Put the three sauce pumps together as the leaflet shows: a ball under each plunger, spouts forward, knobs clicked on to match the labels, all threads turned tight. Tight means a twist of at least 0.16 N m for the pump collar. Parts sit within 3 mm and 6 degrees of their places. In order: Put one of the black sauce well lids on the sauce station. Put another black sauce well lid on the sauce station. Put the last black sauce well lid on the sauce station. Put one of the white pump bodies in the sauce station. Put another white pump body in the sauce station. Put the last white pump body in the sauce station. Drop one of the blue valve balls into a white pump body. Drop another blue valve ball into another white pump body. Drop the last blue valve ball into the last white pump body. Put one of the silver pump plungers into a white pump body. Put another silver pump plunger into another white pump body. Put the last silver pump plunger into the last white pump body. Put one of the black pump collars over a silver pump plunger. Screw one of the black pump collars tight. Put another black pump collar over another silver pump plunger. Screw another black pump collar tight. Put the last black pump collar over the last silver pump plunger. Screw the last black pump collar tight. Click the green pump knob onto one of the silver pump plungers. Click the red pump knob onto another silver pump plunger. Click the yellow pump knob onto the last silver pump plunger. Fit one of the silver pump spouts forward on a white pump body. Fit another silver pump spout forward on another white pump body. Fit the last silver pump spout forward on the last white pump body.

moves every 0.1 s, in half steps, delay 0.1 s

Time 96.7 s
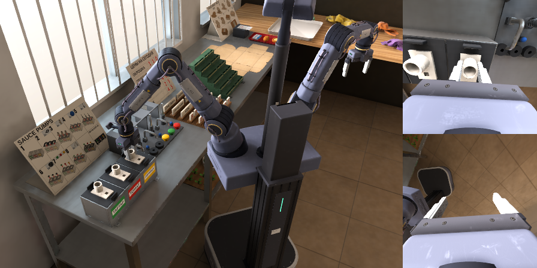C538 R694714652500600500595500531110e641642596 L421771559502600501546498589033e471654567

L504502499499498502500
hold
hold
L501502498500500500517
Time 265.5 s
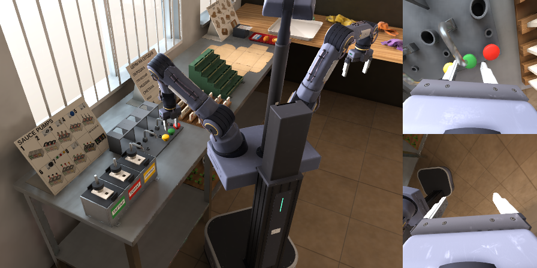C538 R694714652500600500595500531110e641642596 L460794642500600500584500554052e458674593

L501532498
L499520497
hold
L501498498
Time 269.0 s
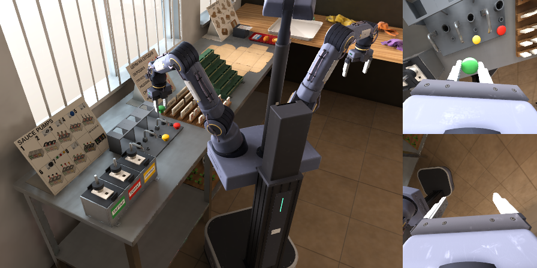C538 R694714652500600500595500531110e641642596 L450746615500600501578499563038e486646559

L446498393499488502500
L447498395499488502500
L445498394499488502500
L447498395500490500500
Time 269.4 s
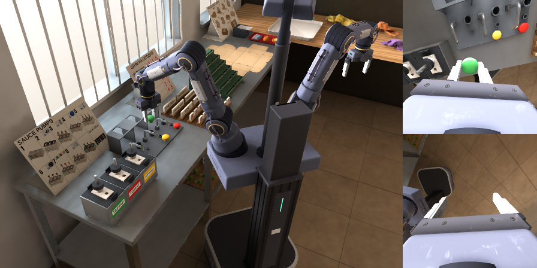C538 R694714652500600500595500531110e641642596 L439745594500600501572500569038e492643555

L447498395498490499500
L448498393498488499500
L449500398500488500500
L449500398499488502500
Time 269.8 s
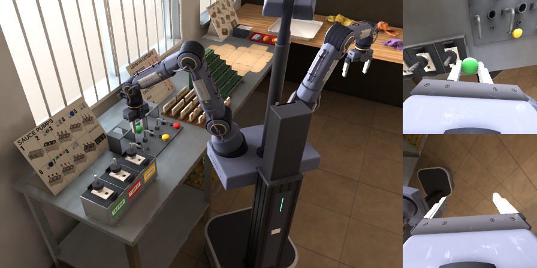C538 R694714652500600500595500531110e641642596 L428745572500600501567499575038e492644555

L447498395499490502500
L447498395500490500500
L447498395500488500500
L449500398498488499500
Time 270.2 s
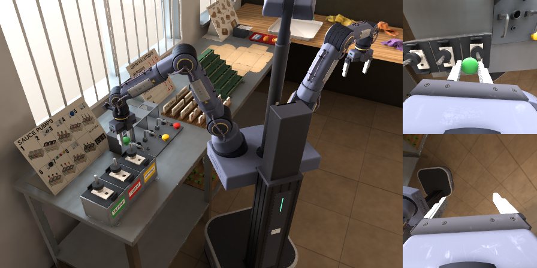C538 R694714652500600500595500531110e641642596 L417745551500600501561499580038e484647555

L449498398497488501500e451532477
L449498398499490502500
L449498396499490502500
L449500396500488500500
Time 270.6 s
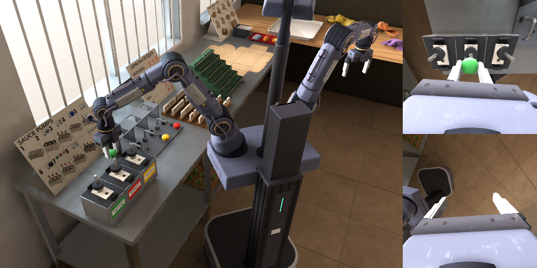C538 R694714652500600500595500531110e641642596 L405745527500600501553499585038e471656549

L451502403500488500500
L461508423499492502500
L474514447499494502500
L486512472
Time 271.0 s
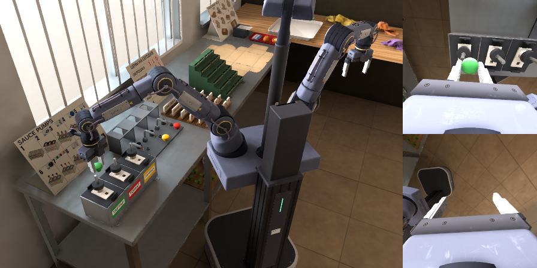C538 R694714652500600500595500531110e641642596 L397745511500600501547499588038e463664544

hold
hold
hold
hold
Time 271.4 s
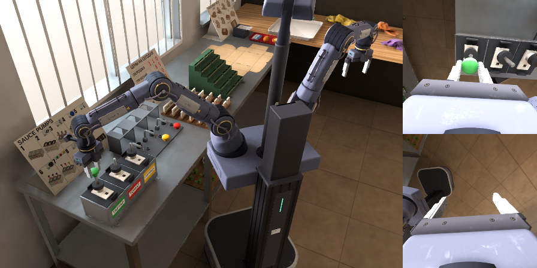C538 R694714652500600500595500531110e641642596 L395747507500600501546500589038e461667542

hold
L501498503
hold
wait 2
L501508503
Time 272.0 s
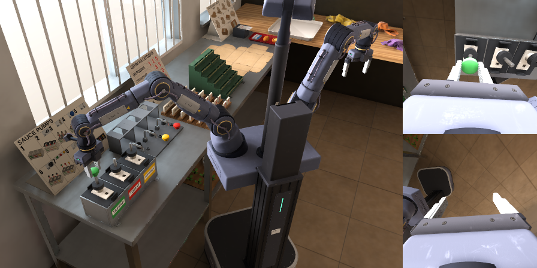C538 R694714652500600500595500531110e641642596 L395747507500600501546500589038e461667542

L502516505
L502522505
L502522501
L503524499
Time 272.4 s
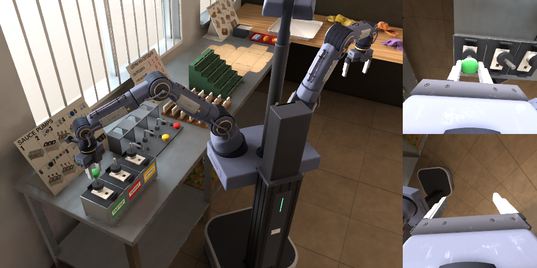C538 R694714652500600500595500531110e641642596 L395750508500600501546500589038e461667542

L503524499
hold
hold
L503512499
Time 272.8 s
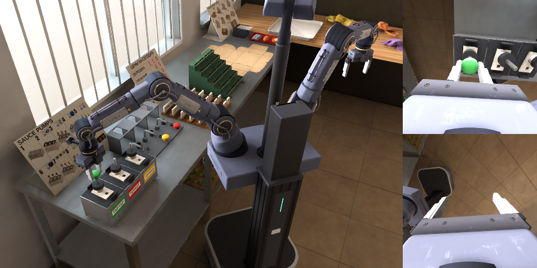C538 R694714652500600500595500531110e641641596 L395752508499600500546500589038e461667542

L504502499501500498500
L504500499
hold
hold
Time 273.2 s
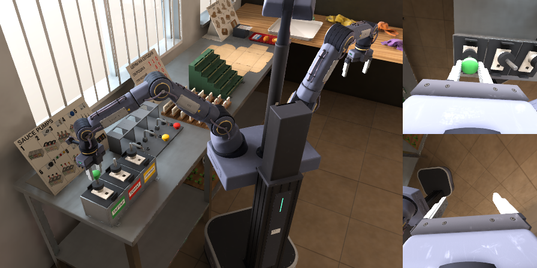C538 R694714652500600500595500531110e641642596 L395751508499600500546500589038e461667542

hold
L500500500501500498512
hold
hold
hold
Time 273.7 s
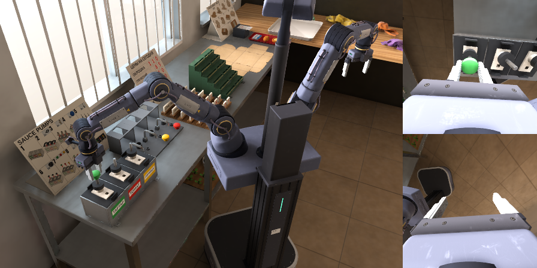C538 R694714652500600500595500531110e641642596 L395752508500600501546499589045e461667542

L502494501
L502476501
L503454503
L512432521
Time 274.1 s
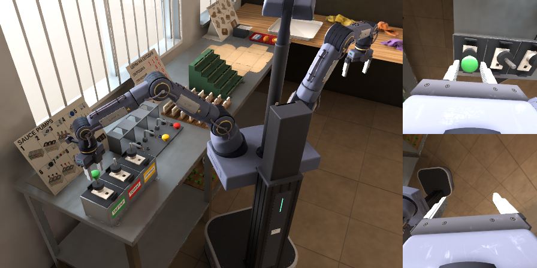C538 R694714652500600500595500531110e641642596 L395749508500600501546499589050e461667542

L523422544
L535442569
L543470589500500500503
L548496601
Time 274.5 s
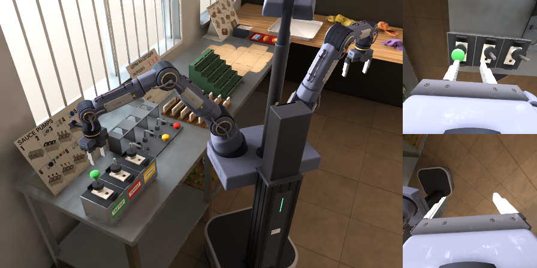C538 R694714652500600500595500531110e641642596 L400736518500600501546500589050e468659547

L548512599
L549522602
L548524599
L548524599
